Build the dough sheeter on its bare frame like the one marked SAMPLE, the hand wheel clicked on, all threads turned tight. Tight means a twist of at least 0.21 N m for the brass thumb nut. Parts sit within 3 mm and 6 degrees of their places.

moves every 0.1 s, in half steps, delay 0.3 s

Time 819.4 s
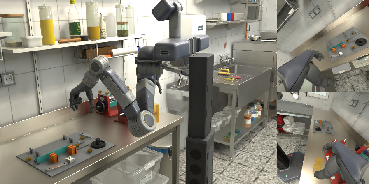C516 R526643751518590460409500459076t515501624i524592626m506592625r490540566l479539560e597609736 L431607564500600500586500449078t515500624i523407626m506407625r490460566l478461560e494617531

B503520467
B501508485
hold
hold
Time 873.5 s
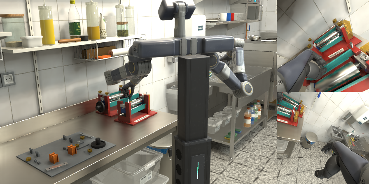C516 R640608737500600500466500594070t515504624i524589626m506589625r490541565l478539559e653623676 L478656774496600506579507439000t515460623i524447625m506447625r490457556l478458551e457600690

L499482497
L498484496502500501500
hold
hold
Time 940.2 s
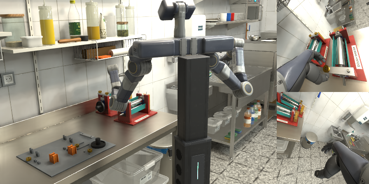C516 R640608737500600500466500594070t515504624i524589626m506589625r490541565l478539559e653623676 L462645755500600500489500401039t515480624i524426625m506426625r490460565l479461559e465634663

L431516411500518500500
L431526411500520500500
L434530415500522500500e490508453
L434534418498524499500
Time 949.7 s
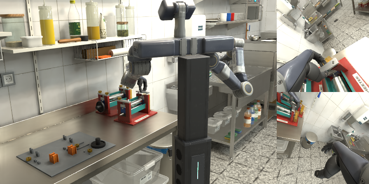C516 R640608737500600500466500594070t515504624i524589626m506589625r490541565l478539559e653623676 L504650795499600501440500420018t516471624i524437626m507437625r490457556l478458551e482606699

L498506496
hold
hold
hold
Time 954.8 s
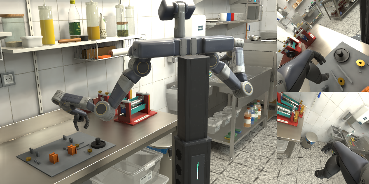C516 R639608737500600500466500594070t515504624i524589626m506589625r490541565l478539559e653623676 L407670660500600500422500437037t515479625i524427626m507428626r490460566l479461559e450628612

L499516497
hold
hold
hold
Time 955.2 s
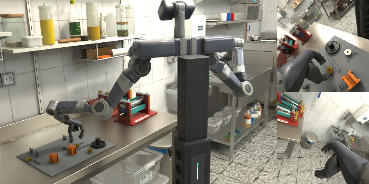C516 R639608737500600500466500594070t515504624i524589626m506589625r490541565l478539559e653623676 L402681652500600500422500437037t515479625i524427626m507428626r490460566l479461559e448626613

hold
hold
L504498500
hold
hold
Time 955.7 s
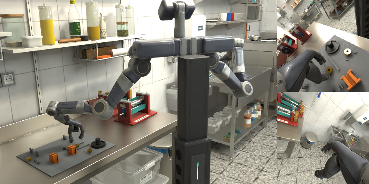C516 R639608737500600500466500594070t515504624i524589626m506589625r490541565l478539559e653623676 L402681652500600500422500437037t515479625i524427626m507428626r490460566l479461559e449626613

hold
L499512497
L496524495
L498536496
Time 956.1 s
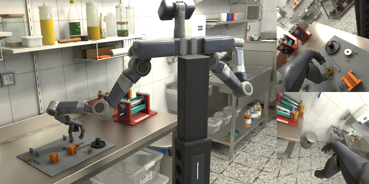C516 R639608737500600500466500594070t515504624i524589626m506589625r490541565l478539559e653623676 L402681652500600500422500437037t515479625i524427626m507428626r490460566l479461559e449626613

L499540497
L501536498
L501526498
L501512498
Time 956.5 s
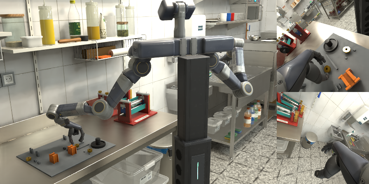C516 R639608737500600500466500594070t515504624i524589626m506589625r490541565l478539559e653623676 L401687652500600500422500437037t515479625i524427626m507428626r490460566l479461559e448626614

hold
hold
L501500498t500490500i499508500m500509500
Lt500488500m500511500
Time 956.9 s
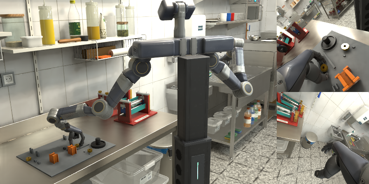C516 R639608737500600500466500594070t515504624i524589626m506589625r490541565l478539559e653623676 L401692652500600500422500437037t515479625i524427626m507428626r490460566l479461559e448626616

Lt499494499i500508499m499506499
Lt500499499i500503499
Lt501488496i499507498m499506497r500500499l500500499
Lt502476492i498511497m500511496r500500497l501500497
Lt502474491i498512496m500512496
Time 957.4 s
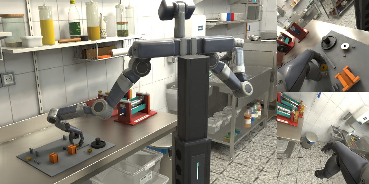C516 R639608737500600500466500594070t515504624i524589626m506589625r490541565l478539559e653623676 L401692652500600500422500437022t515472625i524434626m507435626r490460566l479461559e448626616

Lt503472490i498514495m500513495r500500497
L501496498t503472489i498515495m499513494r500500497l501499497
L501494498t503474490i498514495
L501492498t502476491i498513496m500512495r500500497
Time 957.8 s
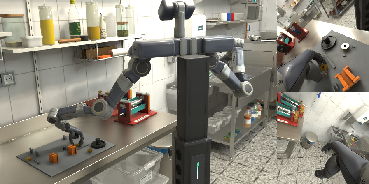C516 R639608737500600500466500594070t515504624i524589626m506589625r490541565l478539559e653623676 L401692652500600500422500437019t515470624i524435626m506436625r490460564l479461557e448627616

L501492498t502478492i498512496m500511496r500500497l500500498
L501492498t502479492m500510496l500500498
L501492498t502480493i498511497m500510496r500499497l500500498
L501490498t502481494i498510497m500509496l500499498
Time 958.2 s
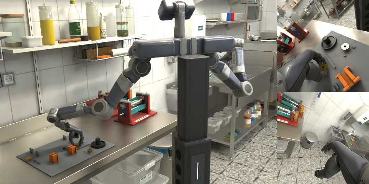C516 R639608737500600500466500594070t515504624i524589626m506589625r490541565l478539559e653623676 L401692652500600500422500437018t516469624i524436625m505437625r490460561l479460554e448627615

L501490498
Lt501482494r499499499
L501496498l500499499
Lt501482494r499498499
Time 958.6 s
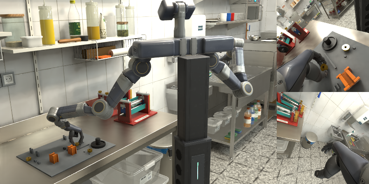C516 R639608737500600500466500594070t515504624i524589626m506589625r490541565l478539559e653623676 L401690652500600500422500437018t516470624i524436625m506436625r491459557l479460552e448626615

hold
hold
L504472500e500496488
L509444508500498500500
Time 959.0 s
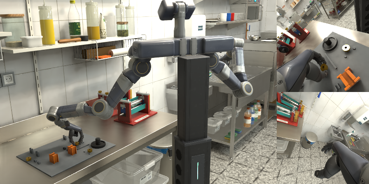C516 R639608737500600500466500594070t515504624i524589626m506589625r490541565l478539559e653623676 L401689652500600500422500437018t516470624i524436625m505436625r490458556l478458551e448626615

L524428523500494500500
L537424540500490500500
L549426554500486500500t501479493i498512496m500510496
L555434564501482498500t502477492i498513496m500511495
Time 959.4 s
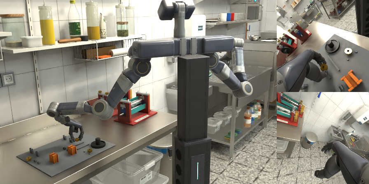C516 R639608737500600500466500594070t515504624i524589626m506589625r490541565l478539559e653623676 L402681653500600500423500436018t516470624i524436625m505436625r490457556l478458550e449626613

L559442569501480498500t502474490i498514495m500513494
L560448572501480498500t502473489i498515495e524522514
L562454573501480498500e520520517
L563458574500478500500e520520521
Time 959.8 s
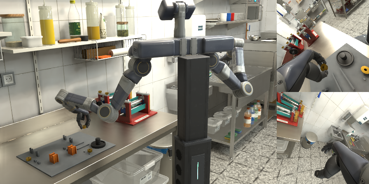C516 R640608737500600500466500594070t515504624i524589626m506589625r490541565l478539559e653623676 L413666666500600500431500428018t516470624i524436625m505437625r490457556l478458550e455631613

L565460575500478500500
L565462575501478498500
L565466575501476498500t502475490i497514495
L566468578501476498500
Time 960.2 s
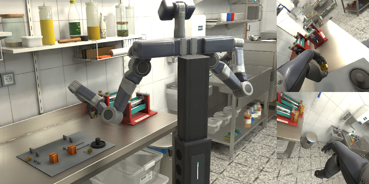C516 R639608737500600500466500594070t515504624i524589626m506589625r490541565l478539559e653623676 L427656682499600500443499418017t516469624i525436625m506437625r490457556l478458550e460636617

L566470578500476500500t502476491m500512495
L567472576502478501500
L567474576503478499500e491498532
L566476578501478498500
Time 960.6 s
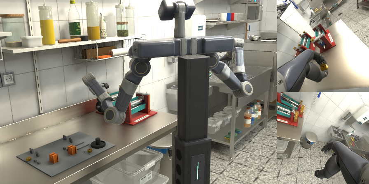C516 R640608737500600500466500594070t515504624i524589626m506589625r490541565l478539559e653623676 L441649699500600499458500409018t516469624i524436625m506437625r490457556l478458550e463639624

L565478579500480500500
L567480580502480501500
L568484579503482499500
L568488579501484498500
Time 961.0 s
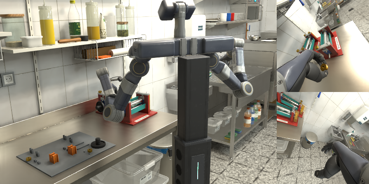C516 R640608737500600500466500594070t515504624i524589626m506589625r490541565l478539559e653623676 L456644717500600499473500404018t516469624i524436625m506437625r490457556l478458550e460639631

L563494574500488500500
L559502566502492501500
L538520543
L515530518e509504501
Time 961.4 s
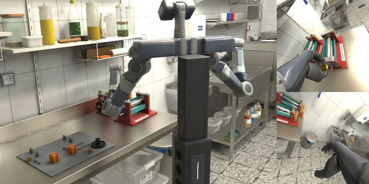C516 R640608737500600500466500594070t515504624i524589626m506589625r490541565l478539559e653623676 L471641735500600499485499401018t516469624i524436625m506437625r490457556l478458550e457635645

L502522501t502480493i497511496m500510495e505506491
L498508496t501484495i497509497m500508496e501502494
hold
Lt501482494i498510497m500509497
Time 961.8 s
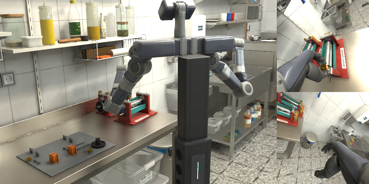C516 R640608737500600500466500594070t515504624i524589626m506589625r490541565l478539559e653623676 L478645743500600500488500401018t516469624i524436625m506437625r490457556l478458550e458634653

Lt502479493i499511496
Lt502478492i499512496m500510496
L499500495t502477492m500511495
L497504494
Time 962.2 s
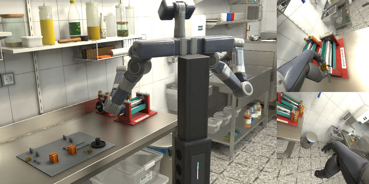C516 R640608737500600500466500594070t515504624i524589626m506589625r490541565l478539559e653623676 L478646743500600500488500401019t516470624i523436625m506437624r490457556l478458550e458634652

L497508494500498500500
L499510495
L499510497
L499512497t502476491i497513496m500511495
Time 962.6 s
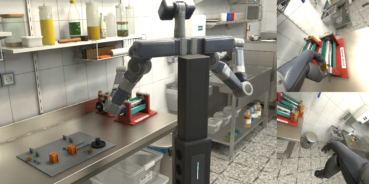C516 R640608737500600500466500594070t515504624i524589626m506589625r490541565l478539559e653623676 L478647743500600500488500401018t516470624i524436625m506437624r490457556l478458550e458634652

L499512497t502472489i497515495m500513495
Lt503468486i497517494m500515493
Lt503470487i498516494
Lt502477492i498512496m500511495
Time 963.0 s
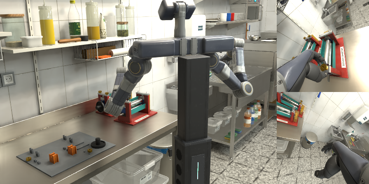C516 R640608737500600500466500594070t515504624i524589626m506589625r490541565l478539559e653623676 L478649742500600500489500401018t516470624i523436625m506437624r490457556l478458550e459635650

Lt503475491i498514496m499513495
L502498497t501487496i499507498m500507497
Lt500499500i500501500m500501500
Lt500501500i500499500m501499500
Lt500502500i499497500m500498500
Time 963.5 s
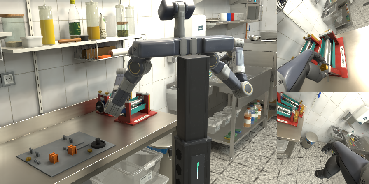C516 R640608737500600500466500594070t515504624i524589626m506589625r490541565l478539559e653623676 L477650743500600500489500401018t515470624i524436625m506436624r490457556l478458550e460635650

Lt500503500i499496500m500497500
Lt500508500i500492500m500492500r500501502l500501501
Lt500516500i500484500m500481500r501503503l500502505
Lt500516500i500485500m500482500r500502506l500501504
Lm500489500r500501504l501502504
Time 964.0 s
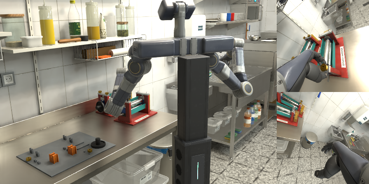C516 R640608737500600500466500594070t515504624i524589626m506589625r490541565l478539559e653623676 L478649742500600500489500401024t515472624i523433625m506433625r490457556l478458550e460635650

Lm500498500l501501504
Lt500502500r500500502l501501504
Lr500500502
Lr500500502
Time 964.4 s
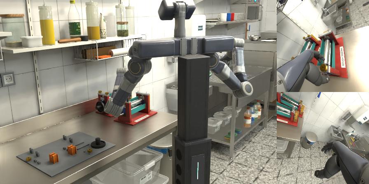C516 R640608737500600500466500594070t515504624i524589626m506589625r490541565l478539559e653623676 L478649742500600500488500401058t515489624i524417626m506415625r490460561l478460555e460635650

Lr500500502l500500501
Lr500500502l500500501
L499498497501500498500r500500502
hold
hold
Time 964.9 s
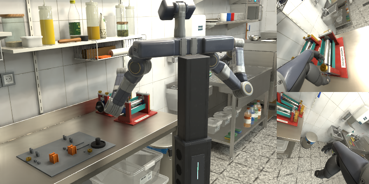C516 R640608737500600500466500594070t515504624i524589626m506589625r490541565l478539559e653623676 L478649742500600500488500401060t515491624i523416626m506416625r490460564l479461559e460635650

L493500508
L486500529
L485500542
L493500540
